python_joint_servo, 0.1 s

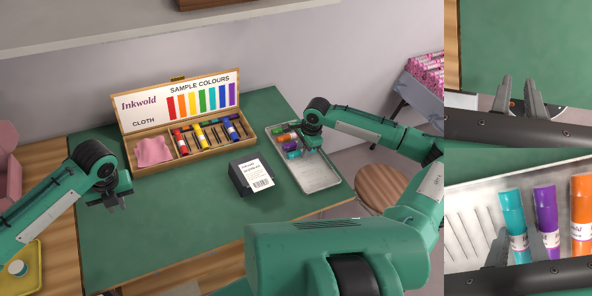R joints 75 73 -83 105 84 -84 -52, 525 -452 23, -1 0 -100, 99 -11 -1, 25. L joints 88 49 -77 117 94 -101 63, 503 211 162, -1 0 -100, -8 -100 0, 18. Torso joints 527. Camera 42 160 913, 54 -31 -78, -44 -90 4
right.servo_j([1.306, 1.280, -1.447, 1.831, 1.465, -1.468, -0.907])
right.gripper.move(0.025)
left.servo_j([1.539, 0.861, -1.350, 2.043, 1.645, -1.756, 1.102])
left.gripper.move(0.018)
torso.move(0.527)

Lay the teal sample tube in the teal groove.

right.servo_j([1.315, 1.281, -1.440, 1.835, 1.472, -1.482, -0.906])
right.gripper.move(0.000)
